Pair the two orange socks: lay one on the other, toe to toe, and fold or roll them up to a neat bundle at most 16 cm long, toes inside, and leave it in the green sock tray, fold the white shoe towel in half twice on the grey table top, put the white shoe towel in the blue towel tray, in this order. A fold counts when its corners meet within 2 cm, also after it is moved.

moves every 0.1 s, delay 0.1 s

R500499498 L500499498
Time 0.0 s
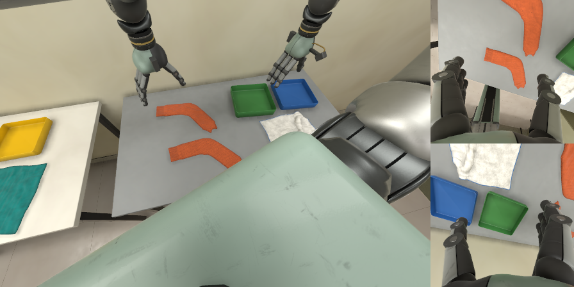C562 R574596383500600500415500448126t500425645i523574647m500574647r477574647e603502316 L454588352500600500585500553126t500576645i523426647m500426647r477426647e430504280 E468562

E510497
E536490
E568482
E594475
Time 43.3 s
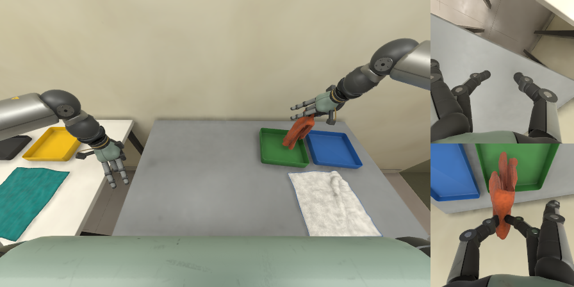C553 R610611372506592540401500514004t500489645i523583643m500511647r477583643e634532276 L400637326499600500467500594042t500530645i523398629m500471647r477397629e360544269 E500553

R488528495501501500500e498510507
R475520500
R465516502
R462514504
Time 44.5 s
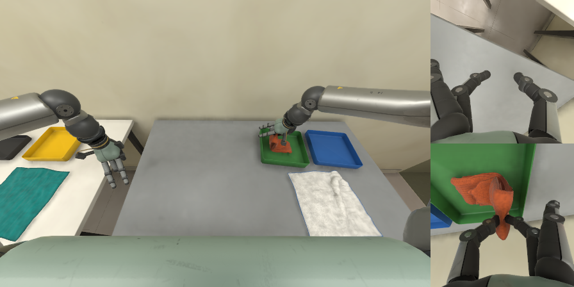C553 R583645373508593536402500522004t500489645i523583643m500511647r477583643e620544297 L400637326499600500467500594042t500530645i523398629m500471647r477397629e361544269 E500553

R526513490490513503500
R525514490489514504500
R523516491488514504500
R520519491489514505500
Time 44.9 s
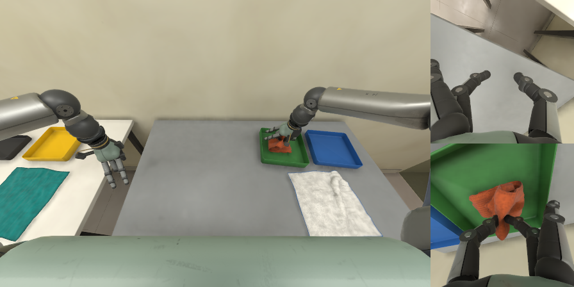C553 R593652369508598520408499540003t500489645i523583643m500510647r477583643e619547298 L400637326499600500467500594042t500530645i523398629m500471647r477397629e360544269 E500553

R517519492490513505500
R513515493492509504500
R508509496496506502500
R504504497498503501500
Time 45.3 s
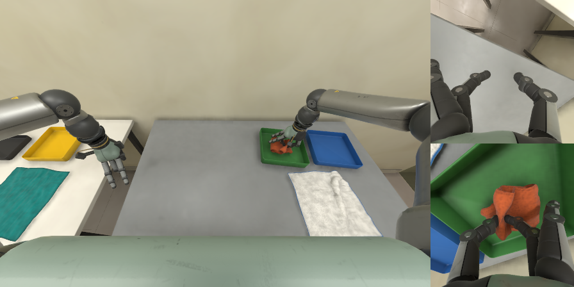C553 R599659366503600505416500555003t500489645i523583643m500510647r477583643e617551300 L400637326499600500467500594042t500530645i523398629m500471647r477397629e360544269 E500553

hold
hold
hold
R502499499t500513494i500508495m500482491r500508495e497497503
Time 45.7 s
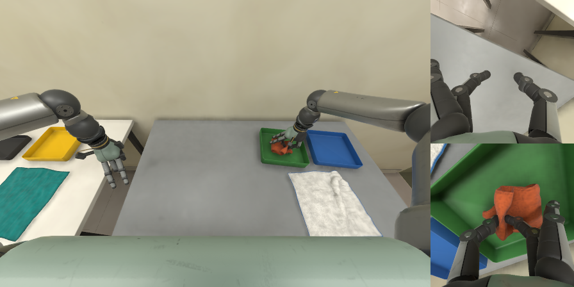C553 R600660366502600504417500556003t500489645i523583643m500510647r477583643e617552300 L400637326499600500467500594042t500530645i523398629m500471647r477397629e360544269 E500553

R503499498t500505497i500507496m500491495r500507496
R502499498t500493499i500512492m500504499r500512492
R502499497t500487500i500514489m500512500r500514489
R503499497t500487500m500513501
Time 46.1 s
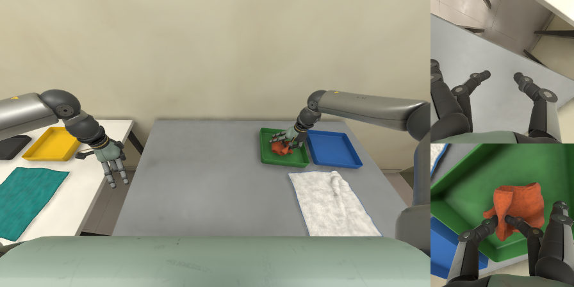C553 R601660365503600504417500556012t500484645i523595636m500514646r477595636e617551300 L400637326499600500467500594042t500530645i523398629m500471647r477397629e360544269 E500553

R503499498t500490500i500506495r500506495
R502500498t500496500i500504497m500504500r500504497
R502500497m500501500
R502499497
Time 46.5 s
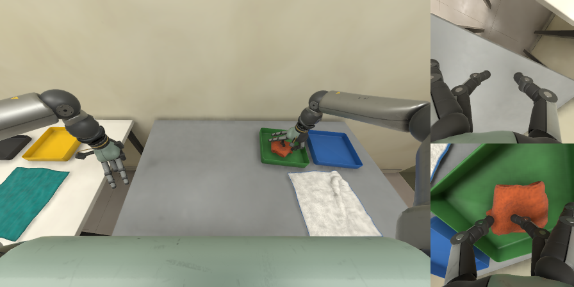C553 R602660365503600504417500556030t500476645i523602630m500523646r477602630e618551300 L400637326499600500467500594042t500530645i523398629m500471647r477397629e360544269 E500553

R502498498i500501499r500501499
R502493498
R501485498i500502498r500502498
R500474499
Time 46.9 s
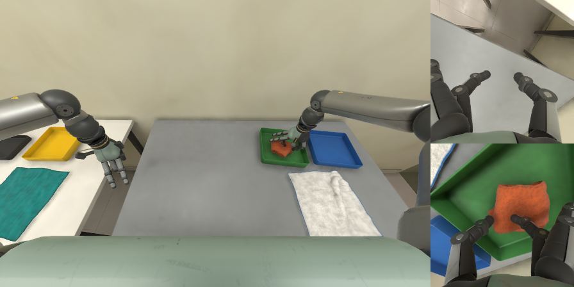C553 R603658364503600504417500556030t500476645i523601631m500523646r477601631e618550299 L400637326499600500467500594042t500530645i523398629m500471647r477397629e360544269 E500553

R500465499
R500460499
R500461499
R500471499
